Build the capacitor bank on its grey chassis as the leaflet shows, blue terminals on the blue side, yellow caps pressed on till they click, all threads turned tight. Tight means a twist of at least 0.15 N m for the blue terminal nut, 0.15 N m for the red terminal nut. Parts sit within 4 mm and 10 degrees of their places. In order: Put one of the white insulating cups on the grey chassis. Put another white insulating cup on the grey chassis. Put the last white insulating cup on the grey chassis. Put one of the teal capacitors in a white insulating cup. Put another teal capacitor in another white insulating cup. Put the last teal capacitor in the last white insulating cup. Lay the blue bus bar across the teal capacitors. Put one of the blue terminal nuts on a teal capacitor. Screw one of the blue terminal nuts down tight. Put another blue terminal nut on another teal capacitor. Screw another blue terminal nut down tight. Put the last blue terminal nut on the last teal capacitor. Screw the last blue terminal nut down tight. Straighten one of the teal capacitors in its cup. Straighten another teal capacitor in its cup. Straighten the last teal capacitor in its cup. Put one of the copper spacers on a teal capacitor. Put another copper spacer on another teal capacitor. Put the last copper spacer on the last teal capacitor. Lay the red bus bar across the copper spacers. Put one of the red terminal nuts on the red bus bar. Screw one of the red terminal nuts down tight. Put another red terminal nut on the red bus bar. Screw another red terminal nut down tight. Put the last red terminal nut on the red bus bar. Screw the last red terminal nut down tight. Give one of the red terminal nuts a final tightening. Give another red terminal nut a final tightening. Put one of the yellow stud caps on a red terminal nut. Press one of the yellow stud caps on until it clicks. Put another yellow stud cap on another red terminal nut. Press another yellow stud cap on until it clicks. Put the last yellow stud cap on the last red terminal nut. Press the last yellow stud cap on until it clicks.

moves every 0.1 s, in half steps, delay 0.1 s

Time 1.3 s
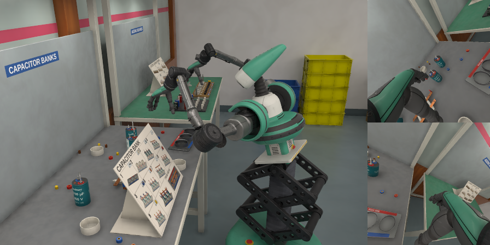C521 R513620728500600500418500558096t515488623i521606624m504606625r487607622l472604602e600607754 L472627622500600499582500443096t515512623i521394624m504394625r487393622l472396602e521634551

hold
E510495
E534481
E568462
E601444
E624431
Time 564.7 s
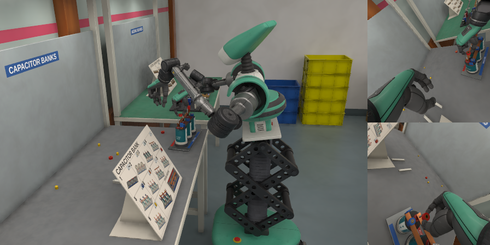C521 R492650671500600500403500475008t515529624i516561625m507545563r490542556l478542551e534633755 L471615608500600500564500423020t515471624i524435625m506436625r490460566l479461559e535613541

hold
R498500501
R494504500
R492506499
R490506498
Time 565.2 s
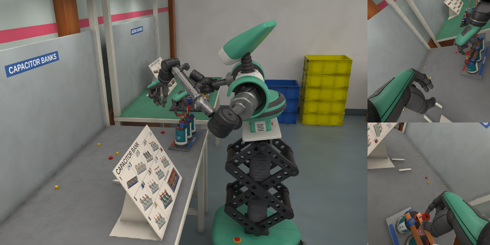C521 R491650671500600500403500475008t514529624i516561625m507545563r490543556l478542551e535633755 L471615608500600500564500423020t515471624i524435625m506436625r490460566l479461559e535613541

R490506498t503510497
R492508497
R493510498
R497510500
R498510501
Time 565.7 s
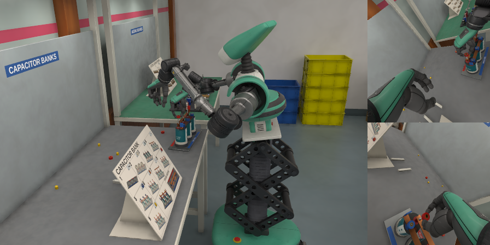C521 R489652670500600500403500475008t516529623i516561625m507545563r490543556l478542551e535634754 L471615608500600500564500423020t515471624i524435625m506436625r490460566l479461559e535613541

R500510500
R500510500
R500510500
R501512502
R501512502
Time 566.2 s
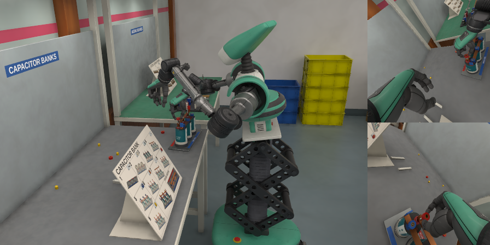C521 R489655671500600500403500475008t516529623i516561625m507545563r490543556l478542551e535635754 L471615608500600500564500423020t515471624i524435625m506436625r490460566l479461559e535613541

R502512499
R502510499
R500510500
R500510500
R500510500
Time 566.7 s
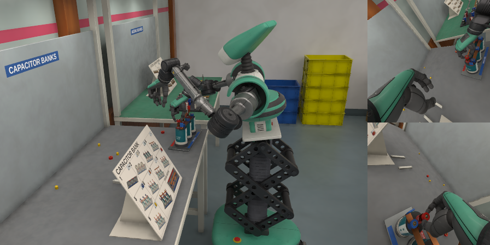C521 R489658671500600500403500475008t516529623i516561625m507545563r490543556l478542551e536637755 L471615608500600500564500423020t515471624i524435625m506436625r490460566l479461559e535613541

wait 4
Rt501507499i500494499
Rt500502500i500499500
Rt500499500i500501500
Rt500498500
Rt500498500i500501500
hold
Ri500501500
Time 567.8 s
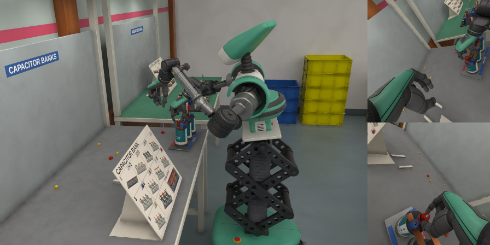C521 R489659671500600500403500475012t515527624i516563625m507545563r490543556l478542551e537637755 L471615608500600500564500423020t515471624i524435625m506436625r490460566l479461559e535613541

Rt500501500
Ri500503500m500498503r500500503l501498502
R503496500i499503500m500498507r500499503l501497503
R504494499t500499500m500499507r500499503l500498505
Rm500500503r500497504
Ri500501500m500500502r500497504l501500503
Rm500500502r500498503l501500502
